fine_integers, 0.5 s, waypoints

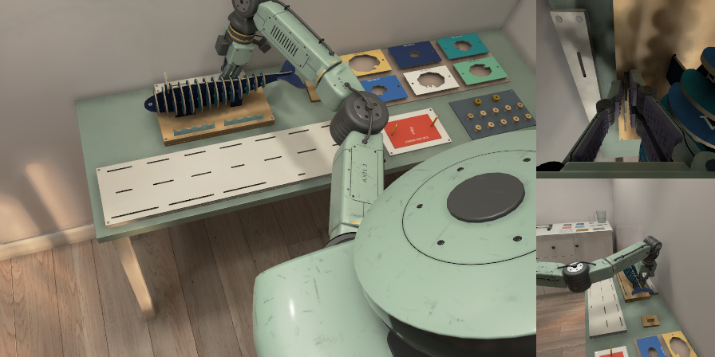R 869 20 32, -7 27 -96, -100 0 7, 8. Base. Camera 48 266 971, 47 -24 -85, -31 -94 9
86894,2031,3178,-20982,21105,3585,785,0,0,0

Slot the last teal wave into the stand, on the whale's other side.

87166,2008,5357,-20990,21211,3536,1200,-1,3,0
